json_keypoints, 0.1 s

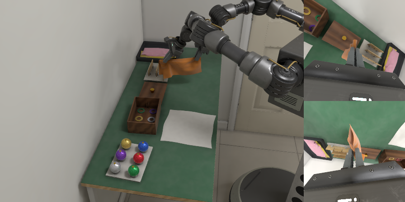R 628 56 216, 34 11 -93, -74 64 -20, 8. L 743 191 215, 48 30 -82, 75 -63 21, 3. Base. Camera -326 1318 1120, 58 -55 -61, -71 -71 -4
{"right": {"points": [586.4, 43.6, 327.7, 638.2, 47.3, 218.6, 617.4, 65.2, 213.0]}, "left": {"points": [684.9, 154.4, 313.3, 751.4, 183.7, 217.2, 734.4, 197.9, 212.4]}, "base": [0.0, 0.0, 0.000]}

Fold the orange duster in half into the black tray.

{"right": {"points": [586.2, 43.6, 327.9, 636.8, 48.0, 218.4, 618.1, 64.1, 213.4]}, "left": {"points": [684.7, 153.5, 311.9, 752.4, 184.3, 217.0, 734.3, 199.5, 212.1]}}
